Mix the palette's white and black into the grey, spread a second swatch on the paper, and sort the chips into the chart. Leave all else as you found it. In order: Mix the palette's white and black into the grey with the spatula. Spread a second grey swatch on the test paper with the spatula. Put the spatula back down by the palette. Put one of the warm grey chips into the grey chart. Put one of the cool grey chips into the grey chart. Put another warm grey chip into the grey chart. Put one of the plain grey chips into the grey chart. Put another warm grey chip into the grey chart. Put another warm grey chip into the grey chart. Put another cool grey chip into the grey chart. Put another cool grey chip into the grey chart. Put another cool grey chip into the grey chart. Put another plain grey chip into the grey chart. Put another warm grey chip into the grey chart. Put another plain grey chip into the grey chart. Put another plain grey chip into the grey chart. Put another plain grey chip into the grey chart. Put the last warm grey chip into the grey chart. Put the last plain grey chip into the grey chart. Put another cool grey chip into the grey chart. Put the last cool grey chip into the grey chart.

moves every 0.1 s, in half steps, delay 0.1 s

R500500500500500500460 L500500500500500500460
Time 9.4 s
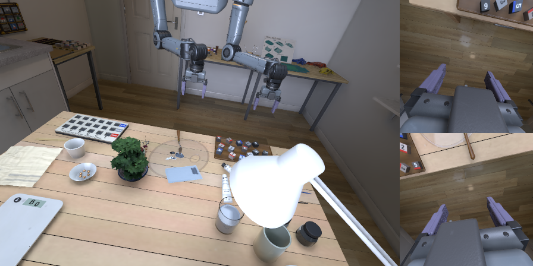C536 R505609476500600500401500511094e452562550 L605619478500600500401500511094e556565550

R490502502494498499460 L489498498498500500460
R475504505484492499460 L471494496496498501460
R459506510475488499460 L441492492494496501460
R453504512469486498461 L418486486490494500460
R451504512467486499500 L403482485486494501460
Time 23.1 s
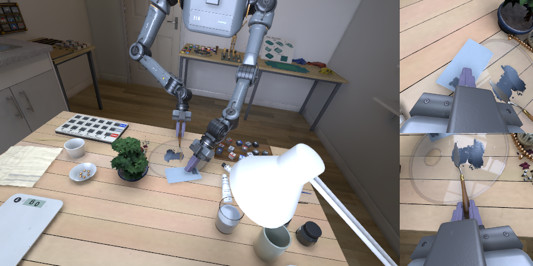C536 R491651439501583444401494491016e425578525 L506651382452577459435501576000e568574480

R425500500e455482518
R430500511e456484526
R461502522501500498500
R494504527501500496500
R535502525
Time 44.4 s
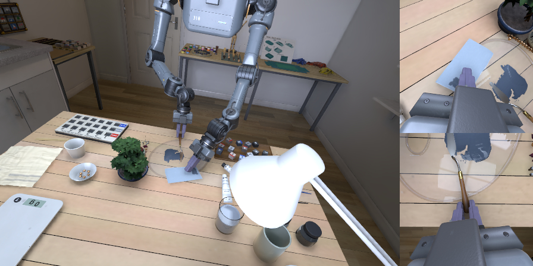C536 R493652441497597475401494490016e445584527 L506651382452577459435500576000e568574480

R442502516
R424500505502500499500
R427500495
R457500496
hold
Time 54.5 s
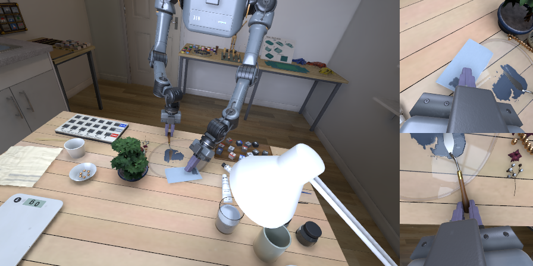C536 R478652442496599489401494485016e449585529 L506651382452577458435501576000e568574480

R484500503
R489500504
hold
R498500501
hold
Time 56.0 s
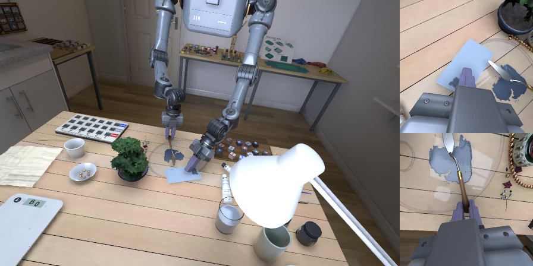C536 R482647427493599490403491476016e454580513 L506651382452577458435501576000e568574480

R520506463499492502500
R509516483
R506522492
R498522501
R494514500
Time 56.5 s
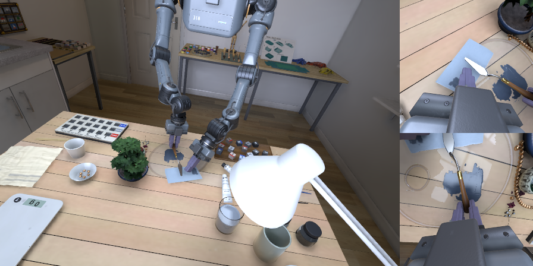C536 R487651417491599489405488471016e457573501 L506651382452577458435501576000e568574480

R490508501
R488504502502500501500
R488502502
R487500500502500501500
R485500500
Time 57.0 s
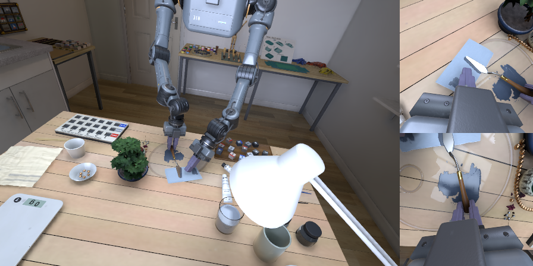C536 R485652416491599489405488470016e456572500 L506651382452577458435501576000e568574480

R485500500502500499500e493494492
R485494498
R482484497504500499500
R485478498
R485476498502500499500
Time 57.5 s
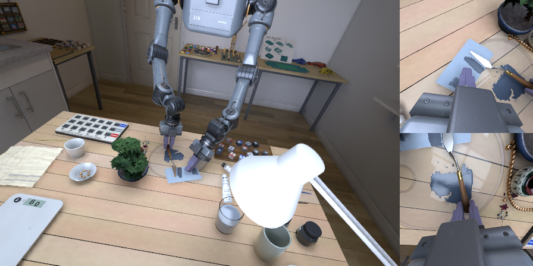C536 R480650416492599491405489470016e454571499 L506651382452577458435501576000e568574480

R490486501
hold
hold
hold
R505502517499504498500
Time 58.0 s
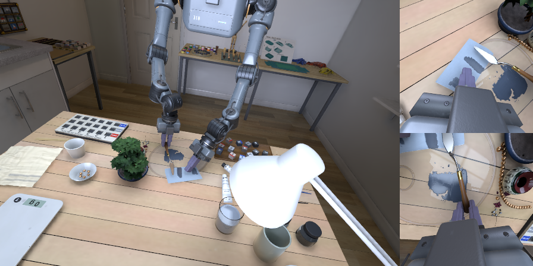C536 R478647415492599492405490470016e454572500 L506651382452577458435501576000e568574480

R514502538499506498500
R521506563502510499500
R525506576502512499500
R528508584499514498500
R528508585499514498500
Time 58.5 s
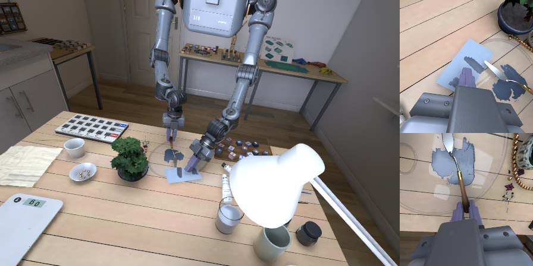C536 R483648429493599492403491478016e454579511 L506651382452577459435501576000e568574480

R529506581502512499500
R526506570502512499500
R520508550499510496500
R512512532498506494500
R505518515500502492500
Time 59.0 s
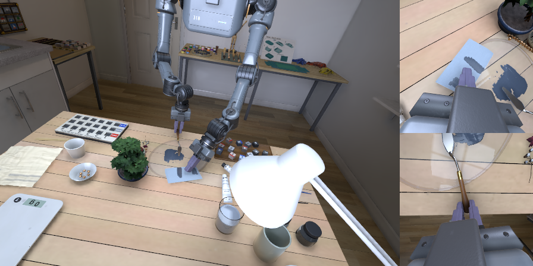C536 R490650448494600492401493489016e455586529 L506651382452577458435501576000e568574480

R500520506499500490500
R499512502500500492500
R500504500499500498514
R502502499500500500500
hold
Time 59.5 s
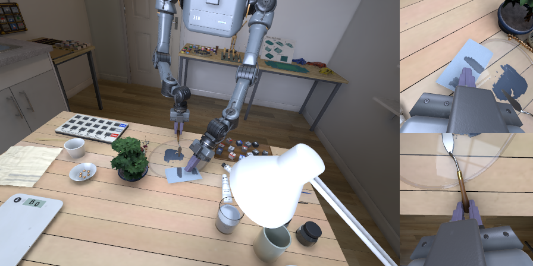C536 R490653449499600492401499490016e454586532 L506651382452577458435501576000e568574480

hold
hold
R499500502
hold
hold
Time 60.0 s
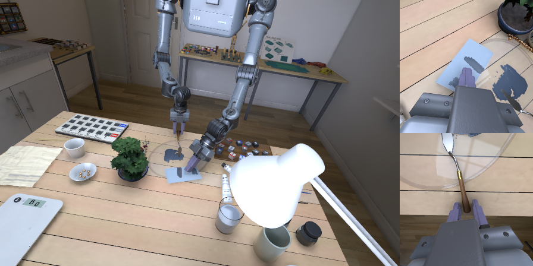C536 R490653449500600492401499490030e454586532 L506651382452577458435501576000e568574480

hold
R501486502 L502492506
R500470500 L502474506
R502460499 L503456503
R503458495500502500500 L508454506502498499500
R505468488502514499500 L520468517508492493500
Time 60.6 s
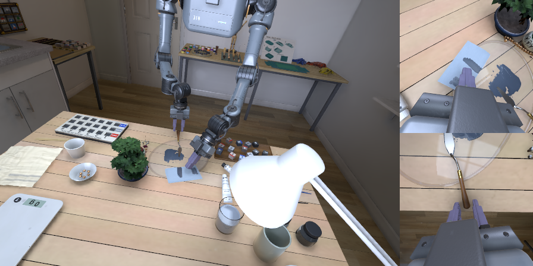C536 R490646449500600492401499490030e459587534 L506644383453578459435500576000e570577484

R508482485504526499500 L533486532515486487500
R507488481504532499500 L543492543516482485500
R508488479502532499506 L549494550518480484500
R509490476502532501500 L551496551520480483500
R509494476504534499500 L551494551521480481532
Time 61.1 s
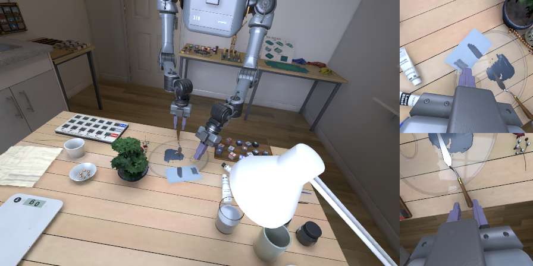C536 R492641444499600494401500513030e463586530 L516640393467587464425499566000e573581492

R508494479504534499500 L552496553522480483500
R507496483502532499500 L553498557523482485500
R507498483502532499500 L554500561524486484500
R507500481501534498500 L554500561526486484500
R506498479501534498500 L554502561527486485500
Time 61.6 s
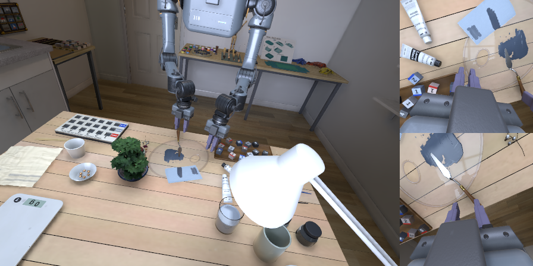C536 R494640439499600498410500543036e465584524 L531639408487597480415499552021e573585501

R507498483502532499500 L552502559527486485500
R508500485502528499500 L541502546521490487500
R507500488502522499500 L528502529514494491500
R502498493500512500500 L513500515
R499500498500504500500
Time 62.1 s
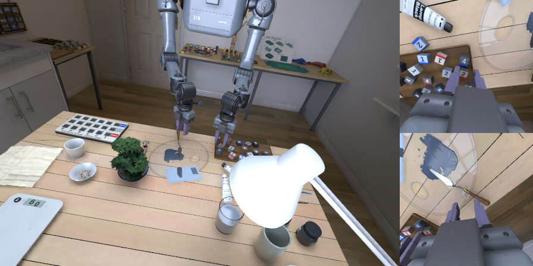C536 R496639434500600500426499568036e468582519 L544639422500600499409500542032e570586507

L499502502502500499500
hold
hold
hold
L500500500 B499503502
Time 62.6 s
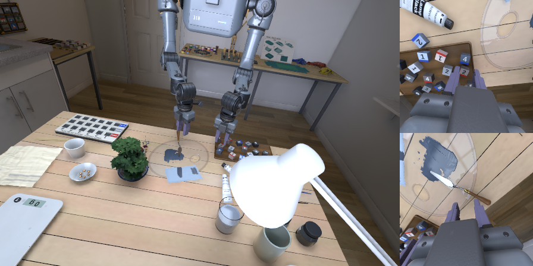C536 R496639434500600500427500568036e468582519 L544639423500600500409500542032e570586507

B498515506
B497530512
B496543517
B496551520
B496554521
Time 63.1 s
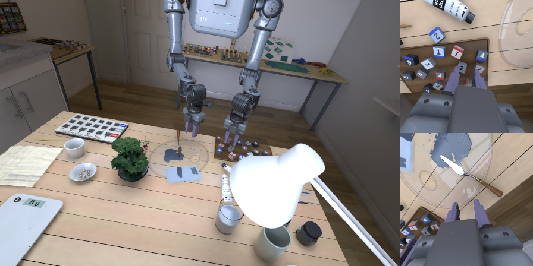C536 R515639431500600500424500565036e487582515 L563639422500600500408500538032e590586508

B496551520
B497542517
B498529512
B499514506
hold
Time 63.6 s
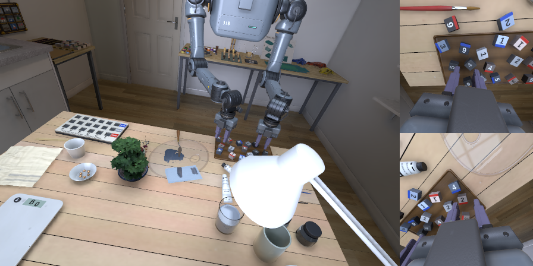C536 R546639429500600500420500560036e508582511 L595639422500600500405500532032e611586509

hold
hold
hold
hold
hold
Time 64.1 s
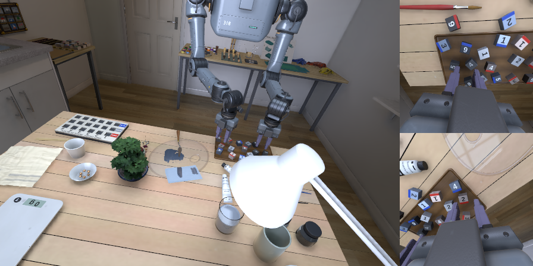C536 R545639429500600500420500560036e508582511 L594639423500600500405500532032e612586509

hold
hold
hold
hold
hold
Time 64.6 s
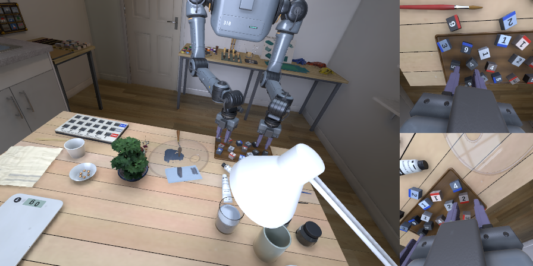C536 R546639429500600500420500560036e508582511 L594639423500600500405500532032e612586509

hold
hold
R500500498
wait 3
R504512497
R505526495
R505534495
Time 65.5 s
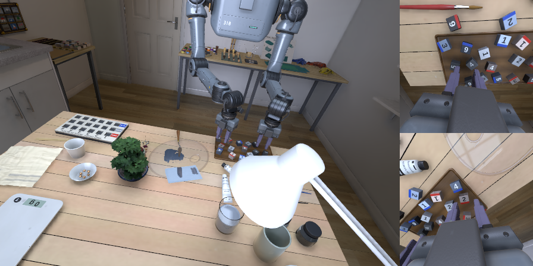C536 R546641428500600500420499560036e508581509 L594639423500600500405500532032e612586509

R505538495
R502536498
R500526500
R500514500
hold
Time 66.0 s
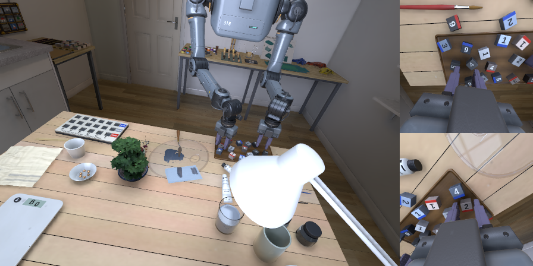C536 R547650427500600501420499560036e508581508 L594639423500600500405500532032e612586509

hold
R500500500500500500464
hold
hold
hold
hold
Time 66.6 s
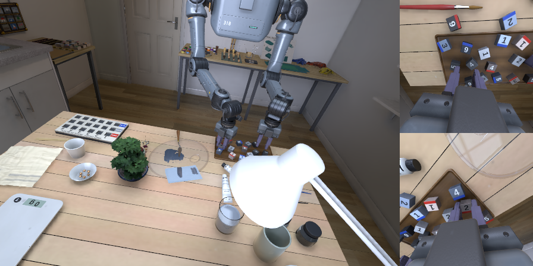C536 R547650427500600500420500560024e508581507 L594639423500600500405500532032e612586509

hold
R500496500
R500484500
R498470500 L498500498
R494456501 L486500492
R484452503500496500500 L470500483
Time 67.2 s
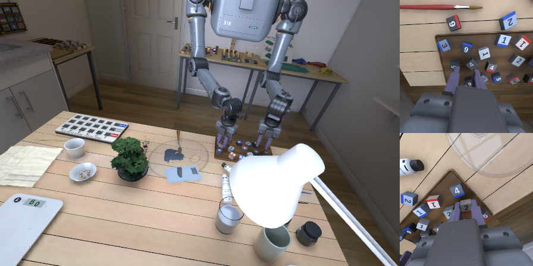C536 R546646427500600500420500560024e508581509 L594640422500600500405500532032e612586508

R460466504500484500500 L448498472
R436486506500470500500 L430500463
R422496507500464502500 L421500458
R422500507500462502500 L425500460
R440500508502462500500 L445498470
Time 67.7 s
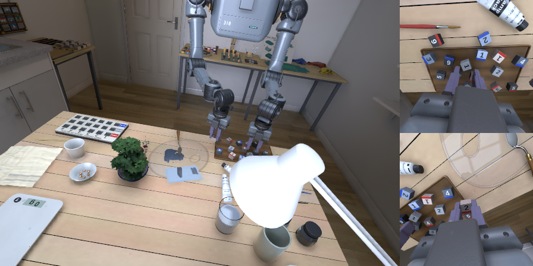C536 R531639429499600500408500540024e503584515 L576640413500600501405500532032e607581495

R464500505502466500500 L468498482
R486500503500480500500 L486500492
R496500501
hold
hold
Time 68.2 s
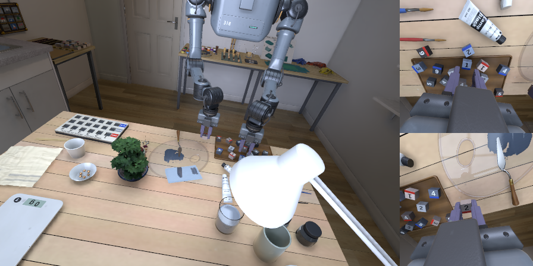C536 R524639430500600500402500521024e503584516 L570639410500600501405500532032e605579491

hold
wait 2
L500514500
L500528500
L500536500
L500538500500498500500
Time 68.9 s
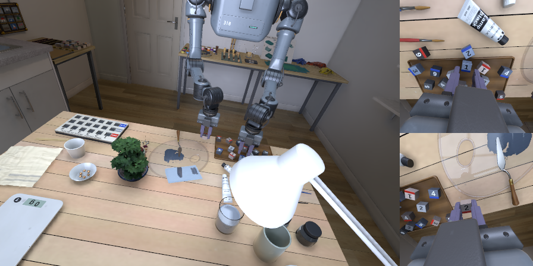C536 R524639430500600500402500521024e503584516 L570643410500600500405500532032e606579491

L500534500
L502526500
L502514500
hold
hold
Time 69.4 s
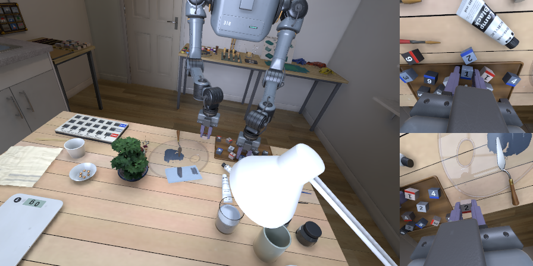C536 R524639430500600500402500521024e503584516 L570650410500600501405500531032e607578489

L500500500500500500468
L500500500
hold
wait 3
L500496500
R500500500500498500500 L498482500
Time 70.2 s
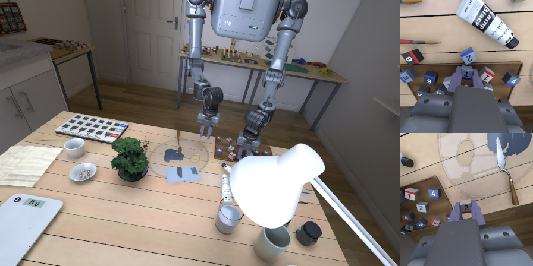C536 R524639430500600500402500521024e503584516 L570650410500600501405500531024e607578489

R500500498500496500500 L498466502
R501500485500494500500 L502454510
R504500471500494500500 L508452521
R507500454500496500500 L517468544500490500500
R507500444500496500500 L523490565500480500500
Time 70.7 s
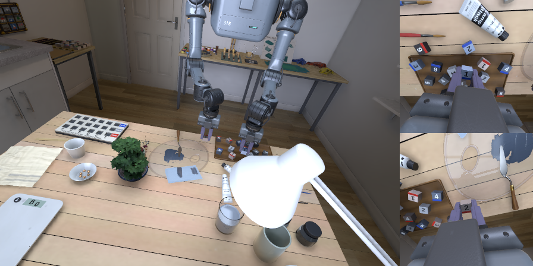C536 R525639424500600500401500517024e503582509 L572639415500600500404500528024e606582497

R507500452500496500500 L520500561502478500500
R504500467500496500500 L514502542502480500500
R500498482 L507500517500486500500
L501500506
hold
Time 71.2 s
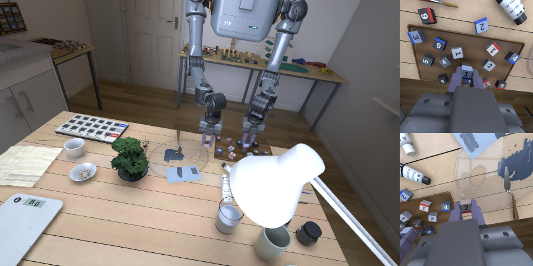C536 R526639416500600500401500514024e503578501 L575639424500600500401500514024e608585508

hold
B500499500
B500495500
B500489500
B500481500
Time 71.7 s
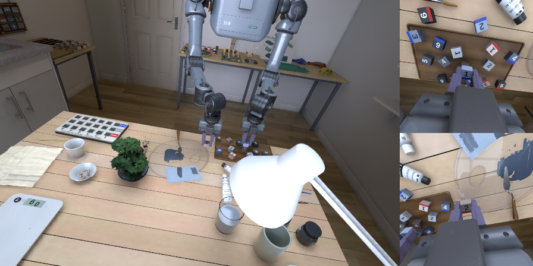C536 R525639416500600500401500514024e502578501 L574639425500600500401500514024e608585508

B500472500
B500464500
B500457500
B500451500
B500446500
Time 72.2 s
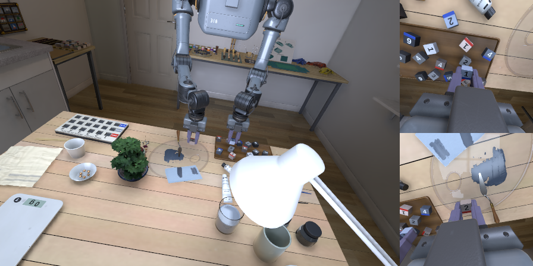C536 R506639418500600500401500514024e485578503 L555639427500600500401500514024e591585509

B501442500
B501438500
L500500498 B500434500
B500432500
B500432500
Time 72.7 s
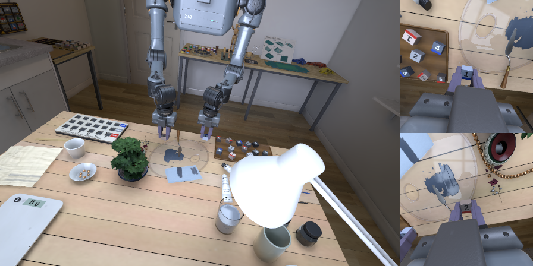C536 R472639421500600500401500514024e452578506 L521639430500600500401500514024e558585513

B500432500
B500433500
B500434500
B500437500
B500441500
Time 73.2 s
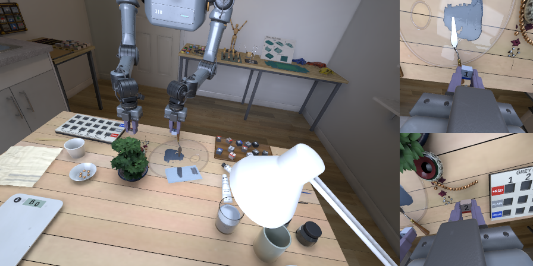C536 R434639425500600500401500514024e414578510 L483639433500600500401500514024e520585516

B501446500
B501451500
B500457500
B499464500
B500472500
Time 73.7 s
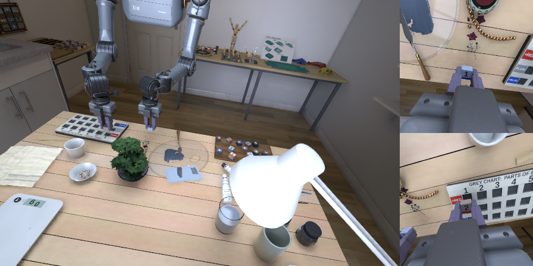C536 R406639427500600500401500514024e385578512 L455639436500600500401500514024e491585519

B500480500
B500487500
hold
hold
hold
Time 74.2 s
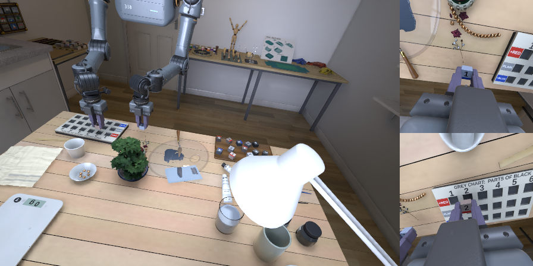C536 R398639428500600500401500514024e375578513 L447639437500600500401500514024e481585520

hold
hold
hold
hold
hold
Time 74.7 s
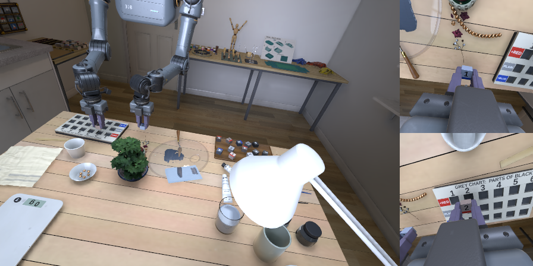C536 R399639428500600500401500514024e375578513 L448639437500600500401500514024e481585520

R492512502
R484524503
R486528503
R496526501
R500516500
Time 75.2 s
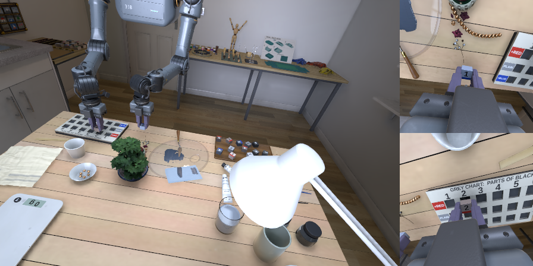C536 R396644429500600501401500514024e374578514 L447639437500600500401500514024e481585520

hold
R500500500
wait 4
R502500500
hold
hold
